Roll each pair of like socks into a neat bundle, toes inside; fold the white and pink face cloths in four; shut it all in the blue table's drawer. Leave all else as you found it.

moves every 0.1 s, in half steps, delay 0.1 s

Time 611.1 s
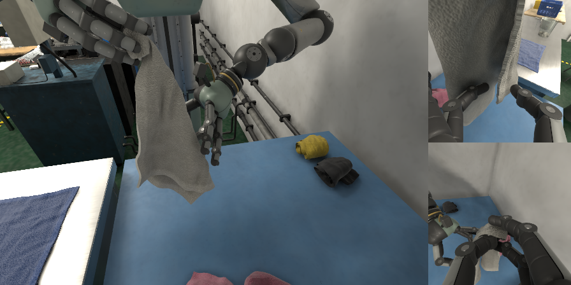C538 R470518328582544463478466409000t500498643i523492641m500514649r477490641e347514381 L477568343430547445438500578034t500527645i523398629m500475646r477397629e577537441

hold
hold
hold
hold
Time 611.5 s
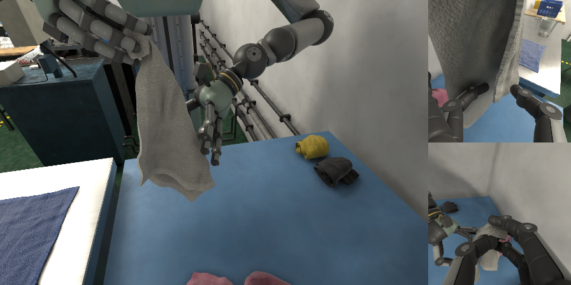C538 R470518328582544463478466409000t500498643i523492641m500514649r477490641e347514381 L477568343430547445438500578034t500527645i523398629m500475647r477397629e577537441

hold
hold
Lt500497500m500504500
Lt500496500m500505500
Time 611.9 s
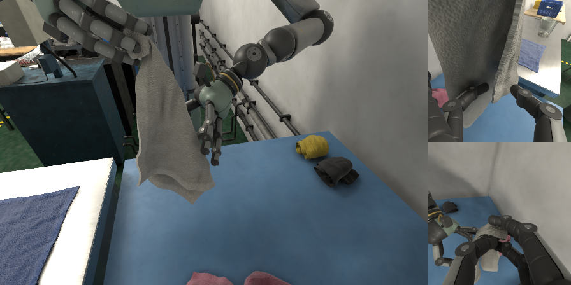C538 R470518328582544463478466409000t500498643i523492641m500514649r477490641e347514381 L477568343430547445438500578034t500526645i523398629m500475647r477397629e577537441

hold
Lt500496500m500505500
Lt500496500m500505500
Lt500496500m500505500
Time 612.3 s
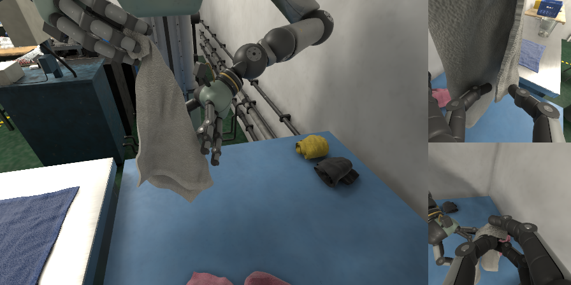C538 R470518328582544463478466409000t500498643i523492641m500514649r477490641e347514381 L477568343430547445438500578023t500522645i523398629m500481647r477397629e577537441

Lt500496500m500505500
Lt500496500m500505500
Lt500496500m500505500
Lt500496500m500505500
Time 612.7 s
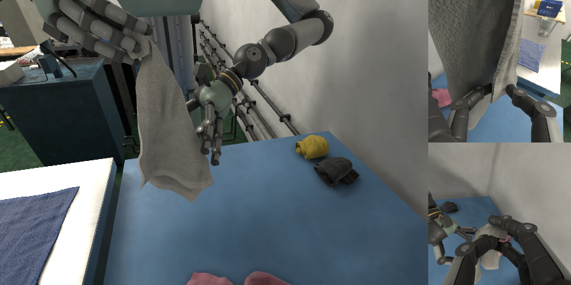C538 R470518328582544463478466409000t500498643i523492641m500514649r477490641e347514381 L477568343430547445438500578013t500518644i523398629m500487647r477397629e577537441

Lt500496500m500505500
Lt500496500m500505500
Lt500496500m500505500
Lt500496501m500505500
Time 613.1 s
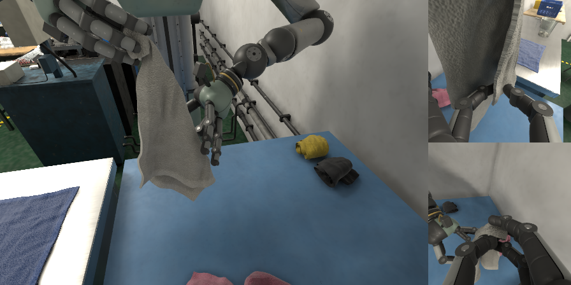C538 R470518328582544463478466409000t500498643i523492641m500514649r477490641e347514381 L477568343430547445438500578004t500514645i523398629m500492647r477397629e577537441

Lt500496501m500505500
Lt500495500m500506500
Lt500493499m500507499
Lt500495499m500504499
Lt500487495i500501502m500518491r500503502
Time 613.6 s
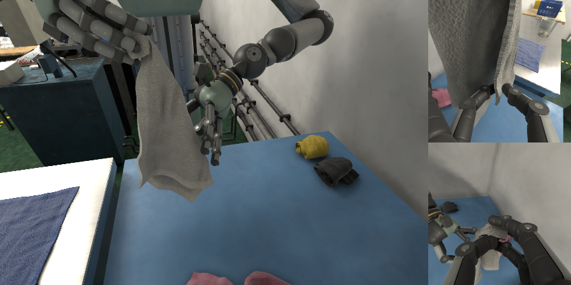C538 R470518328582544463478466409000t500498643i523492641m500514649r477490641e347514381 L477568343430547445438500578002t500512647i523398629m500493649r477397629e577537441

Lt500478489i500504503m500531481r500506505
Lt500472484i500506505m500539472r500506505
Li500506505r500506505
Lt500473485i500506505r500506505
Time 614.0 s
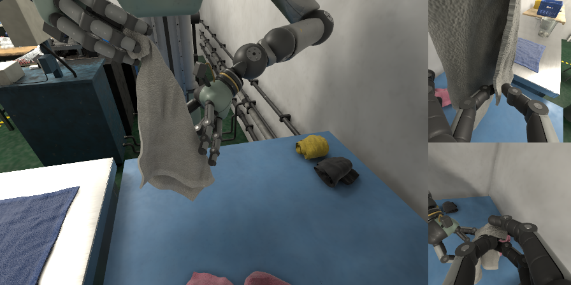C538 R470518328582544463478466409000t500498643i523492641m500514649r477490641e347514381 L477568343430547445438500578000t500511646i523402633m500494648r477403634e577537441

Li500506505m500539473r500507505
Li500507505r500507504
Li500507504r500507504
Li500507504r500507504
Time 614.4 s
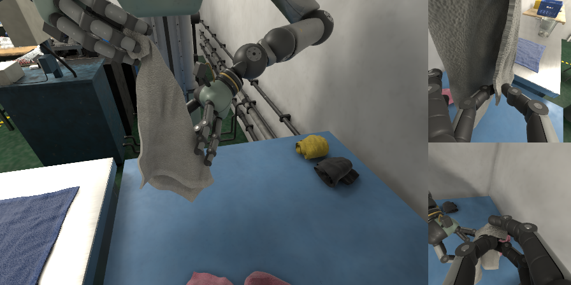C538 R470518328582544463478466409000t500498643i523492641m500514649r477490641e347514381 L477568343430547445438500578000t500511646i523410639m500494648r477412639e577537441

Li500507504r500507504
R497502505495502503500 L503498503495500495500i500507504r500507504
R492506506490502506500 L511494505488500491500i500507504r500507504
R487508509486502507500 L514492508483500487500i500506503
